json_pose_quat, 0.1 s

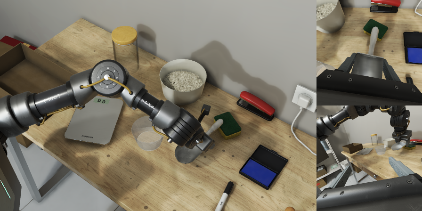R 459 -51 1006, -7 99 -7, 100 8 4, 110. L 707 299 949, 36 47 -81, 62 -77 -17, 73. Camera 470 -540 2080, 7 66 -75, 99 -12 -1
{"right": {"position": [0.459, -0.051, 1.006], "rotation": [0.490, -0.485, -0.547, -0.475], "gripper": 0.110}, "left": {"position": [0.707, 0.299, 0.949], "rotation": [0.178, -0.905, -0.291, -0.254], "gripper": 0.073}}

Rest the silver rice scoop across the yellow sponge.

{"right": {"position": [0.460, -0.050, 1.006], "rotation": [0.490, -0.486, -0.547, -0.474]}, "left": {"position": [0.735, 0.324, 0.950], "rotation": [0.154, -0.928, -0.208, -0.269], "gripper": 0.063}}
